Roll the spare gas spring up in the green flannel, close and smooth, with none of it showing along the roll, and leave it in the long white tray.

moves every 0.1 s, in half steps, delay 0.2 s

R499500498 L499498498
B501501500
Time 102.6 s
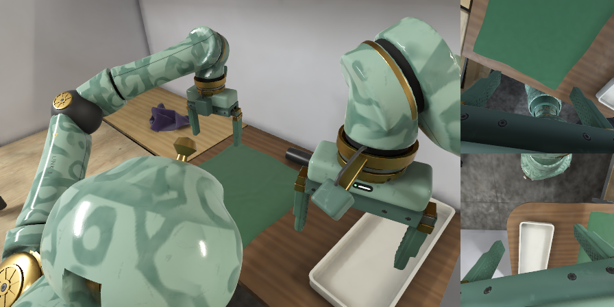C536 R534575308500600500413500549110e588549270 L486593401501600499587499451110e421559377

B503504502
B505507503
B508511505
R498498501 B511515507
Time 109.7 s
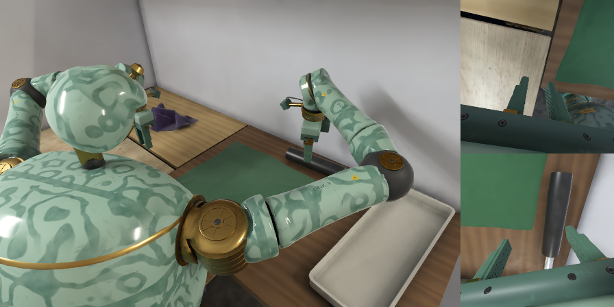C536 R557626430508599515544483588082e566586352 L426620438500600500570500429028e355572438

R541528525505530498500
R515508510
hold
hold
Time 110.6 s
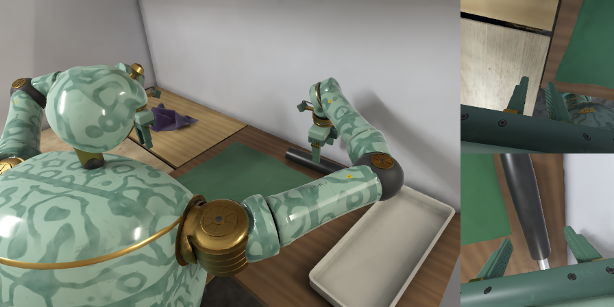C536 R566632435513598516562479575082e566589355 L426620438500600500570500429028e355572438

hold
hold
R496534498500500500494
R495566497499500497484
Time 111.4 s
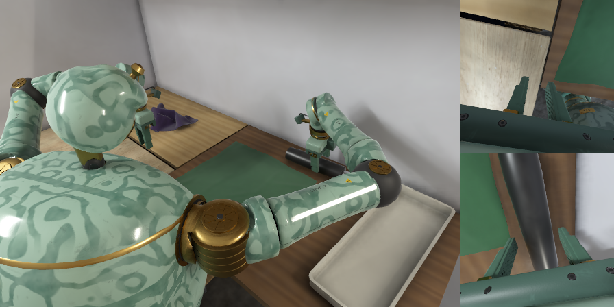C536 R566646436514598515562479576066e566595356 L426620438500600500570500429028e355572438

R501522503
R500514500500500500460
R502514501500500500460
R502512501500500500460
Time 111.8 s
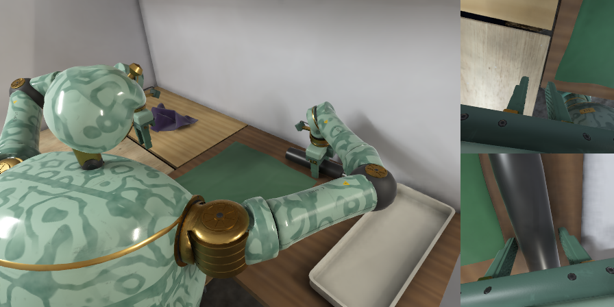C536 R567650436513598516562479576049e565597356 L426620438500600500570500429028e355572438

R502512501501500498490
R501512503500500500490
R501512503500500500490
hold
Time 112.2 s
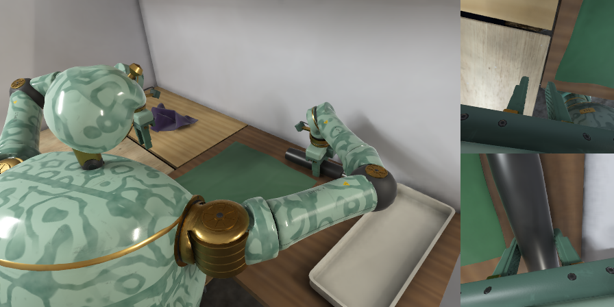C536 R567650436513598516562479575050e565597356 L426620438500600500570500429028e355573438

hold
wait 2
R490476497
R479444492500502500500
R464428491502512501500 L498498499
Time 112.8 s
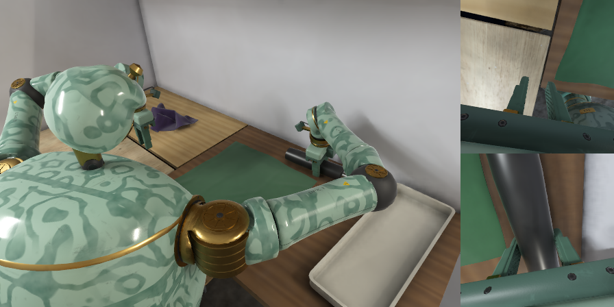C536 R566648436513598515562480576050e566597356 L426620438500600500570500429028e355573438

R453436490503524504500
R446458496502532505500
R445476499502536505500
R440486499500538504500
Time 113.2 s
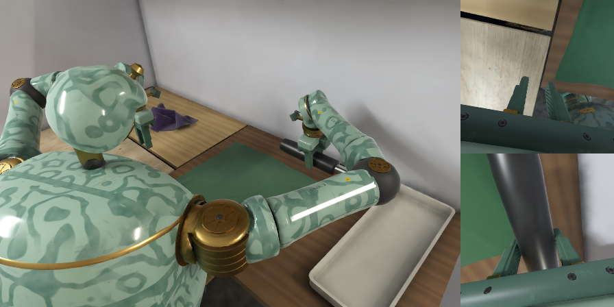C536 R557639435513598513576482563050e565592357 L426620438500600500570500429028e354572438

R436488497502538505500
R436492499502538505500
R436494499502538505500
R436494499499538506500
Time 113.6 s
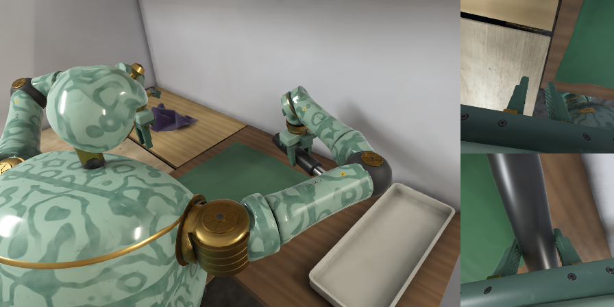C536 R546639435513599510590484541050e563592362 L426620438500600500570500429028e355572438

R436492497499538506500
R435494496500538504500
R434494498502538505500
R436494499502536505500
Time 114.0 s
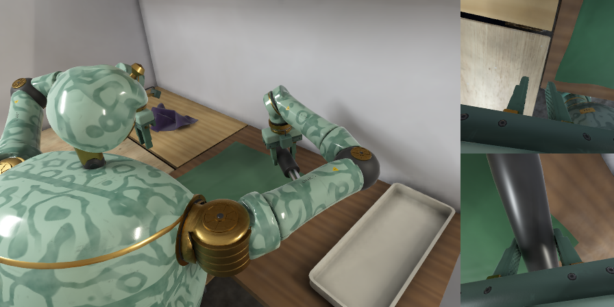C536 R531639435511599505599488510050e560594368 L426620438500600500570500429028e355572438

R436494497502536505500
R436494497500538504500
R436494497499538506500
R436494499501538507500
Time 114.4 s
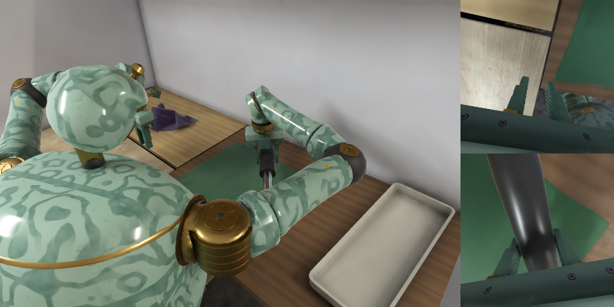C536 R519639435509600503599491486050e555596375 L426620438500600500570500429028e355572438

R436494499502536505500
R436494499500538504500
R440496499500538504500
R447498498502536505500e479512521
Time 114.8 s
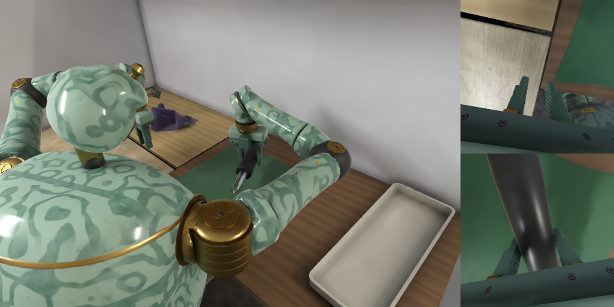C536 R506639435505600501591495458050e550599381 L426620438500600500570500429028e355572438

R454506497502536505500e480518517
R463528497500534504500e486530511
R472550497500530504500e491534504
R486550497501518503500e497528496
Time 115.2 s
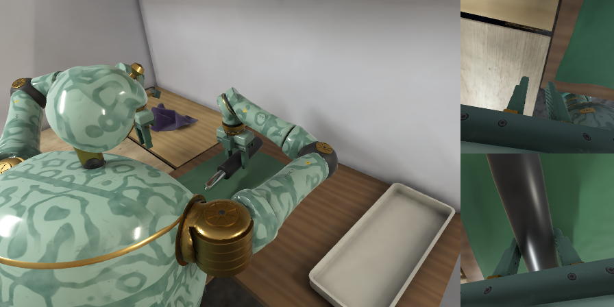C536 R496642435502600500576499435050e545604385 L426620438500600500570500429028e355572438

R495534497e500520496
R499514497500500500500e502508496
Re501502498
hold
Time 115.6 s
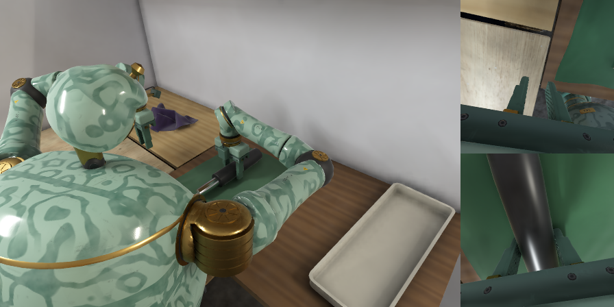C536 R495650435500600500570500429050e545608385 L426620438500600500570500429028e355572438

hold
R501508498500500500523
R501500498
R501462498
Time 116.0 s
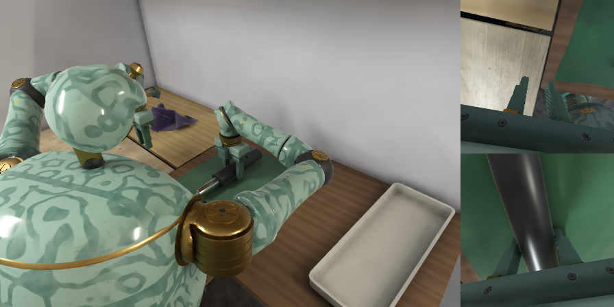C536 R495651435500600500570500429068e545608385 L426620438500600500570500429028e355572438

R500424504501500498489 L504502497e504510504
R499428533504500496500 L521518490
R499454564506500492487 L544536484
R499484587510500489500 L555546483
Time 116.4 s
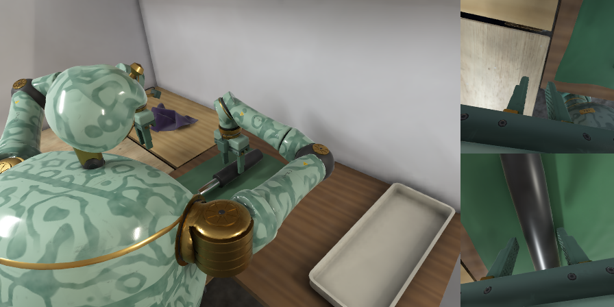C536 R495640437501600502570500429062e544601387 L428621437500600500570500429028e356574439

R500502598513500488487 L556546481
R499510600513498488500 L550546480
R497514599513498487493e434484538 L547548481
R492522588513500488500 L538552487
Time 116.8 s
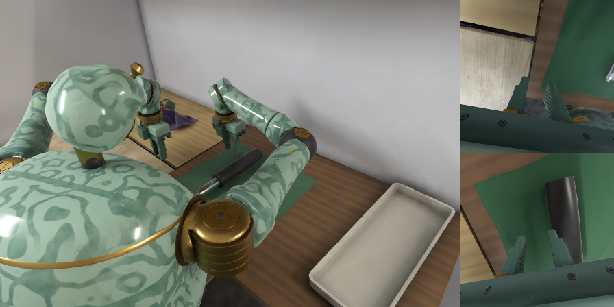C536 R494638457509599508570500429036e532596396 L439631434499600500570501429028e368578443

R487530574511500492500 L527554491
R480540553e445512521 L514556494
R476542535504500497500e452512516 L506554496
R484528519 L502536496
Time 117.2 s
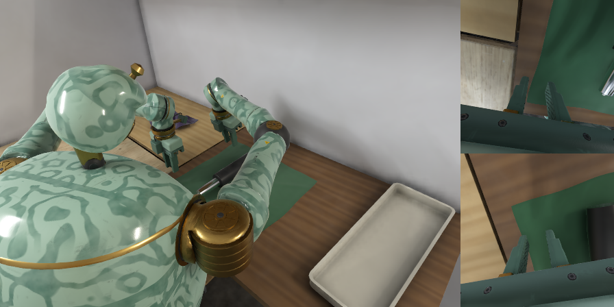C536 R491646474514598513570499429029e518596402 L445644432499600500570500429028e375586444

hold
R501502498
hold
hold
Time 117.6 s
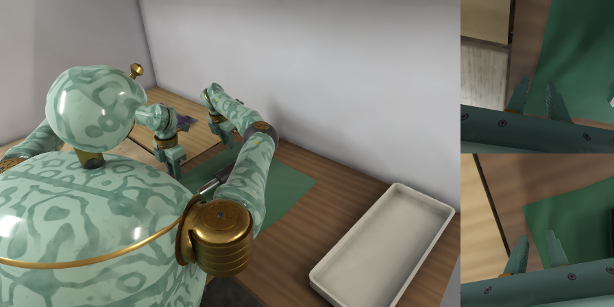C536 R490648475515598514570500429029e515597403 L446647432500600500570500429028e375589445

hold
L498498499
hold
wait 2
R497502501 L498506499500498500500
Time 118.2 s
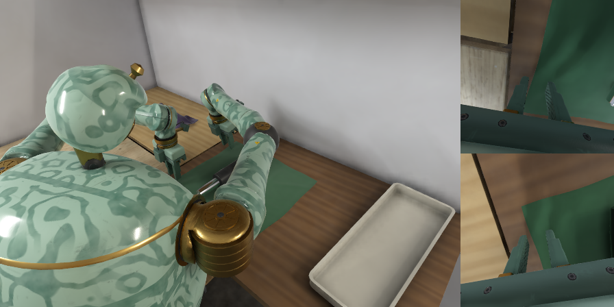C536 R490648475515598514570500429029e515597403 L445647432500600500570500429028e375589445

R494510504 L497520501
R494516504 L497530501
R496520503502500501500 L499528502
R500518500 L500520500
R501514498 L500512500
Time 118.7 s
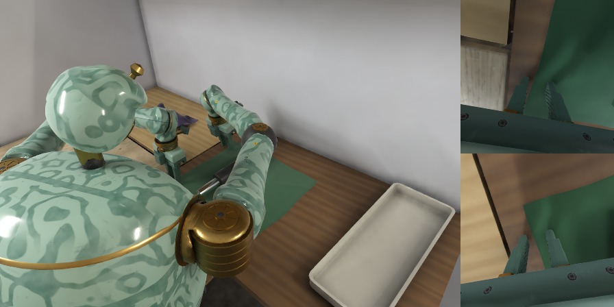C536 R489651476515598514570500429029e513599404 L445652432500600500571500429028e375592445

R500512500 L500510500
R500508500 L500506500
hold
L498504499500500500500
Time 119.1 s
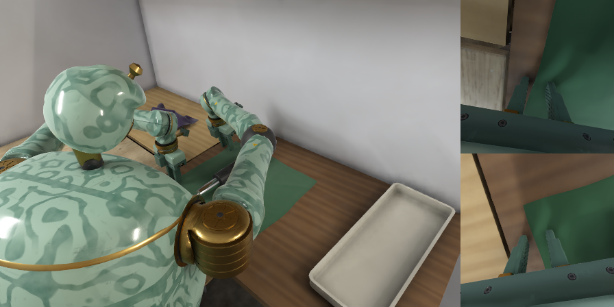C536 R489651476515598515570500429029e513599404 L445652432500600500571500429028e374593445

R501506498500500500490 L501504498500500500491
R503504495 L504504496
R505504494499500502491 L505502494499500502484
R507504495 L505502494
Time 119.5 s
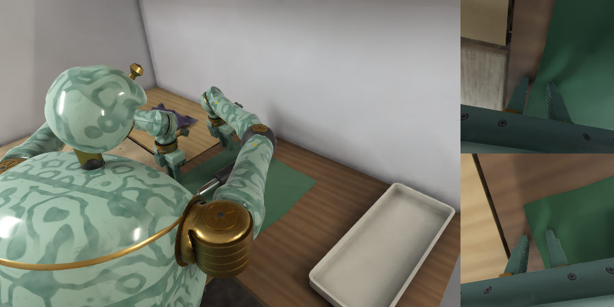C536 R489651476515598515570500429019e514599404 L445652432501600500571499429019e375593445

R507504495500500500495 L505504494500500500495
R508504493500500500495 L506504492502500501495
R507504495 L504504493
L503504495
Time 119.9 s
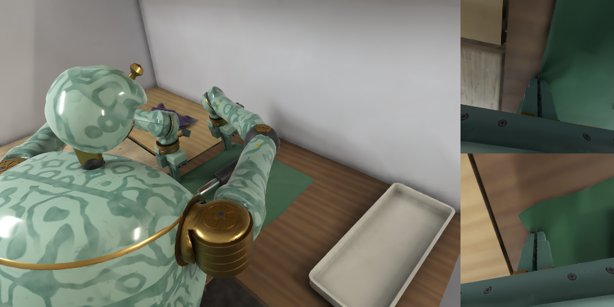C536 R490651475515598515571500429003e516599403 L446652431501600500571499430002e376592445

hold
hold
hold
R508480493 L504478491498502499500
R515454487 L512454486
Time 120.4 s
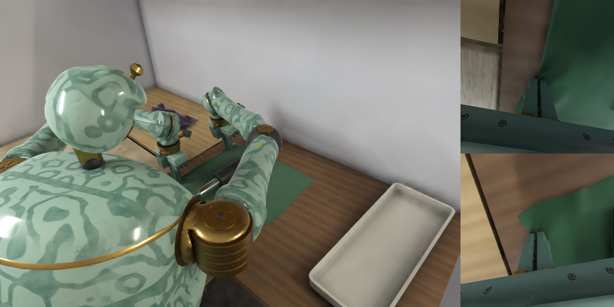C536 R491651474514598515571500429003e517599403 L447652430500600500571500430002e377592445

R516436486 L515438483
R517436484501502498500 L516436481
R522442478 L521442477
R532446471 L529448470
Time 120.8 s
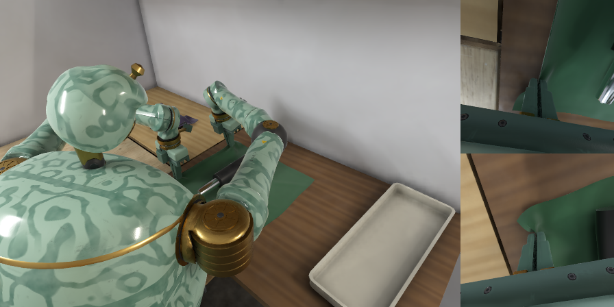C536 R493642472514598515570500429003e521593401 L449643428501600500570500429002e379583444

R538448465 L534450463
R539450462 L538452461
R553458448 L552462445e563468482
R570472432 L568476431e586478476
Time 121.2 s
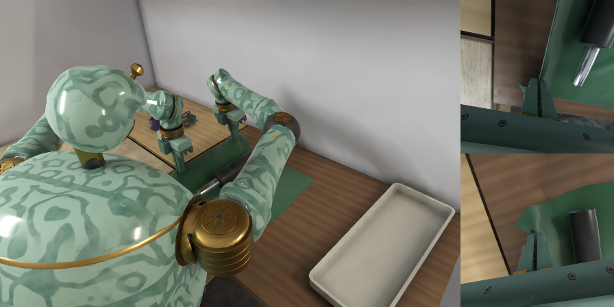C536 R499631466515598515570500429003e530586396 L455632422500600500570500429002e387574442

R577498427 L573500425
R569522434 L563524433
R549544451 L542546452
R535552466 L526558470
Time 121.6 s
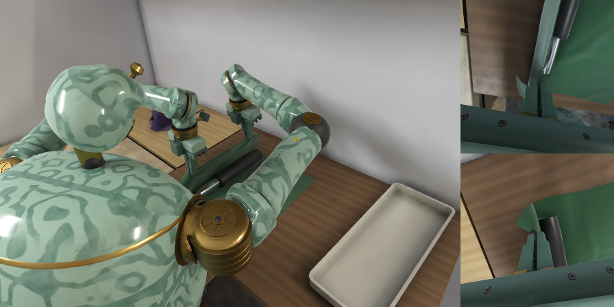C536 R514629451515598515570500429003e546586384 L470630407500600500570500429002e404571436

R522542478 L515556483
R514528485500500500500 L508548488
R510524489 L500548496498500499500
R508526493500500500511 L496548498498500499512
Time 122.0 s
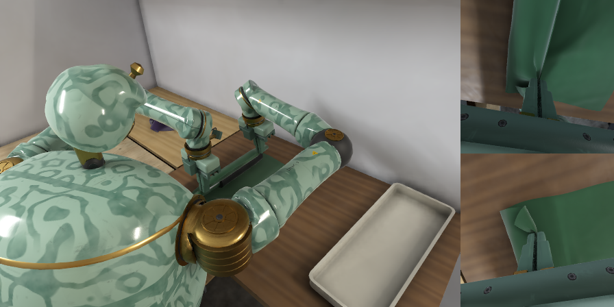C536 R519637446515598514570500429003e552591379 L474640403500600500570500429002e411578435

R508518493 L498534499
R508504493 L503506495e507512499
R502482492 L505458494e503478495
R491470496500500500506 L499420497e493450492
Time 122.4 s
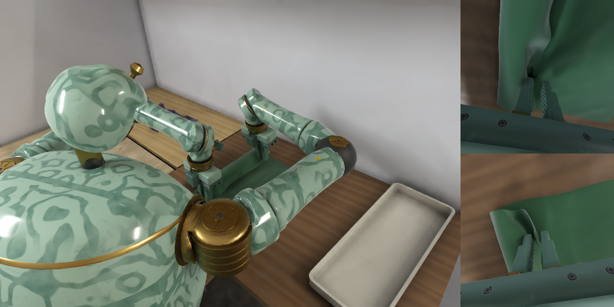C536 R521642444515598514570500429014e554593377 L475647402500600499570499429014e412583436

R457472501496500504500 L477412515
R424484504488500510505 L452430534
R402494509487500513500 L432454551
R394498510487500513506 L420472561
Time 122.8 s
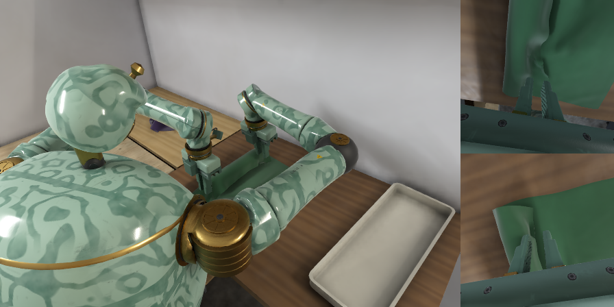C536 R516637444512598512570500429025e550591381 L472633403501600499570499429014e405572436

R393502509487500513500e439514555 L416480561e402500522
R400502508487500513500e440516548 L413482562e402506518
R437502504 L413482562e406506509
R477498502498500504500 L414482564
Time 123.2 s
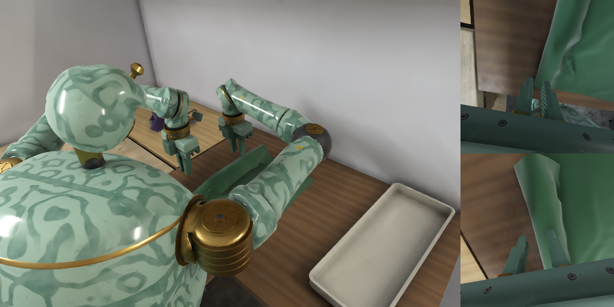C536 R494637446503600502570499429031e538593392 L456627416501600499570499429014e385572441

R499498497 L416482561
L416484561
L413484562
L420484558501500503500
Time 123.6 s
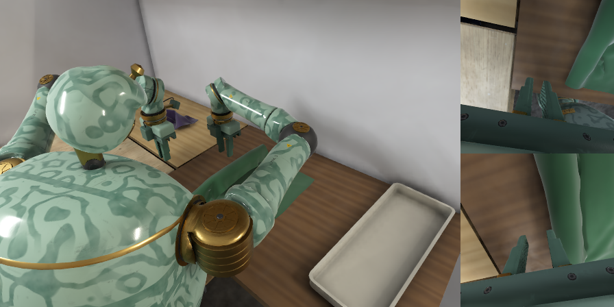C536 R489637447500600500570500429031e536593393 L437623430501600499570498429014e365573441

L448490537
hold
L497500501
L498500499
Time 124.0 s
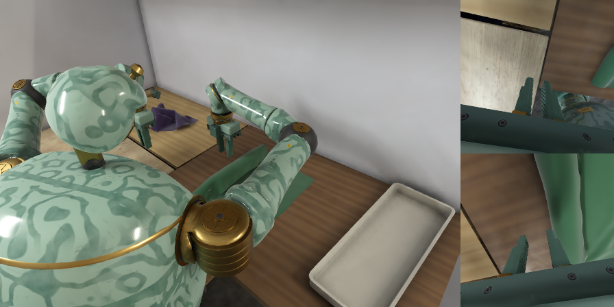C536 R489637447500600500570500429031e536593393 L426620438501600499570499429014e354574438

R502500496
R514514485
R530528468
R547522452
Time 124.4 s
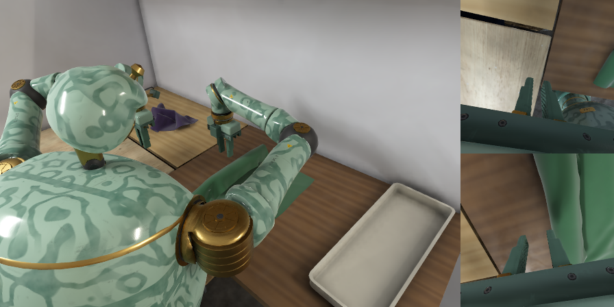C536 R489637446501600500570500429031e537594392 L425620438501600499570499429014e354573438

R559508440
R568512431
R567514433
R569512434
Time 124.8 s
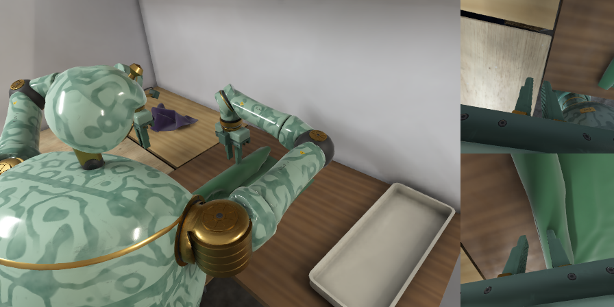C536 R499639436501600501570500429031e549595382 L425620438501600499570499429014e354573438

R566504435
R566506430 L501498498
R564512436
R549506451
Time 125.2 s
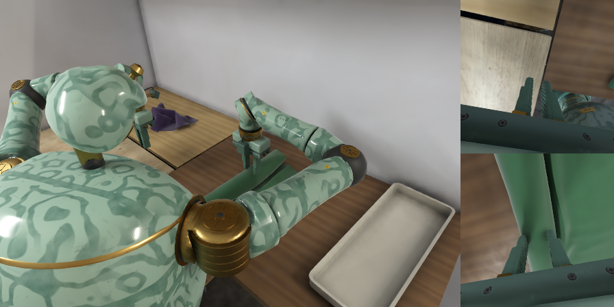C536 R512639423500600502570501429031e561596366 L425620438501600499570499429014e354573438

R530496470
R495484506
R458478539
R435484564
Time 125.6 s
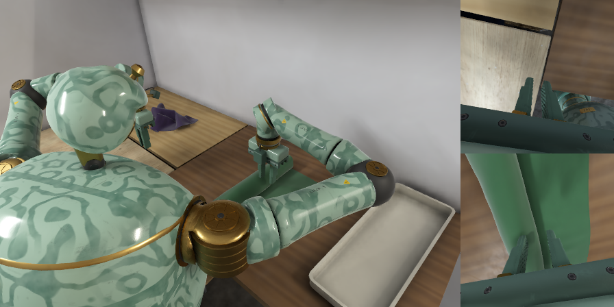C536 R521639414500600501570501429031e564595359 L426621438500600499570499429014e354573438

R427496571
R437514563499500502500
R457526541
R500522500
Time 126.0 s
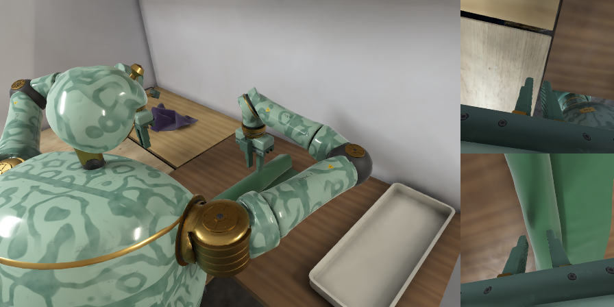C536 R508637427500600500570499429031e554594376 L425621438500600499570499429014e354573438

R540512460
R563504437
R569506429
R570510432
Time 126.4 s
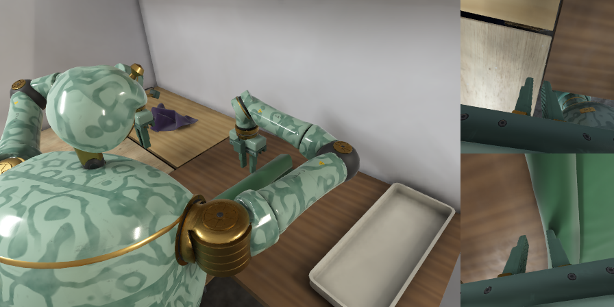C536 R510640426500600500570500429030e559595370 L425620438501600499570499429014e354573438

R569512434
R569512434
R568504431
R569506429
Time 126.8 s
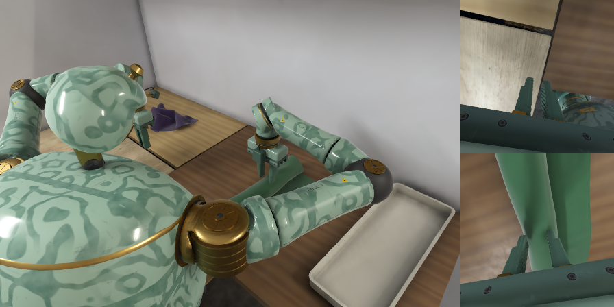C536 R525640410499600500570501429031e567595352 L425621438501600499570499429014e354573438

R567510433
R555508447
R535500466
R501480498
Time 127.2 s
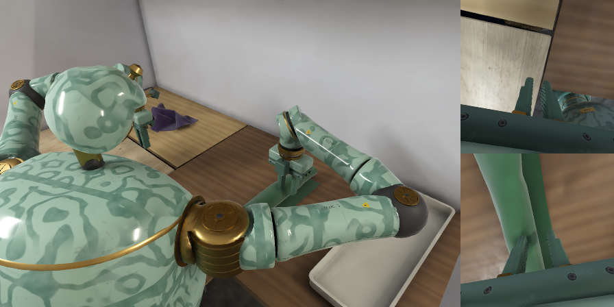C536 R538640397499600501570501429031e571595333 L426621438500600499570499429014e354574438

R467470530
R439478559
R426492572
R420498579
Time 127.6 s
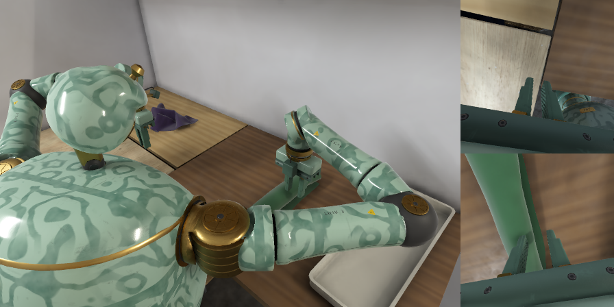C536 R533636402499600500570500429031e570594341 L425620438500600499570499429014e354573438

R426500572
R451500545
hold
hold
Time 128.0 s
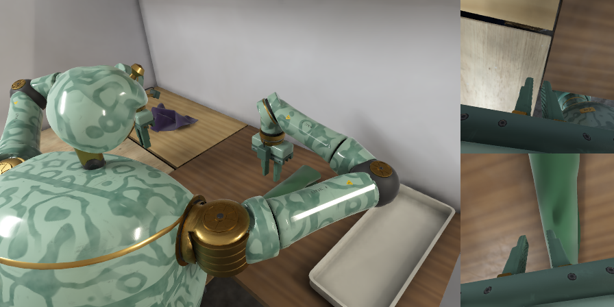C536 R520636416500600499570499429031e563594361 L425620438500600499570499429014e354573438

hold
R500500500
hold
R506510492
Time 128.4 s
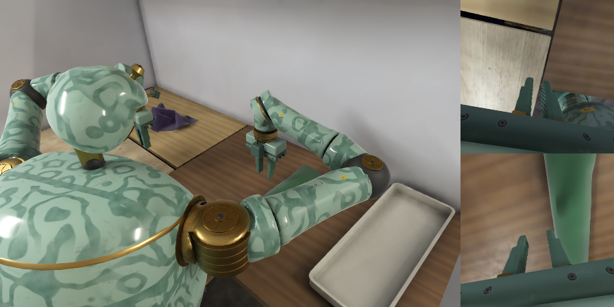C536 R519636416500600500570500429031e563594361 L426620438500600499570499429014e354573438

R518530482
R533534465
R549516451
R558502442
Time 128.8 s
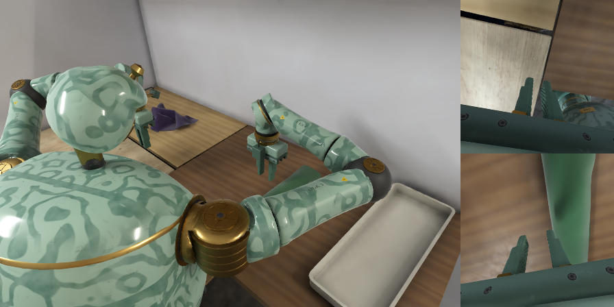C536 R522641413500600499570500429031e566596356 L425621438500600499570499429014e354573438

R560502438
R563508437
R562512439
R555514447
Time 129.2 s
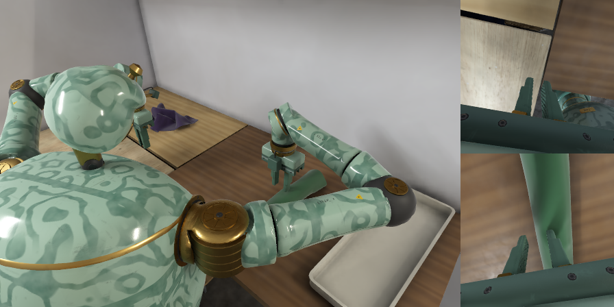C536 R532639402500600500570500429031e570595339 L425620438501600499570499429014e354573438

R546512458500498500500
R526494470502500501507
R510478480503500504500
R496472489507500508529
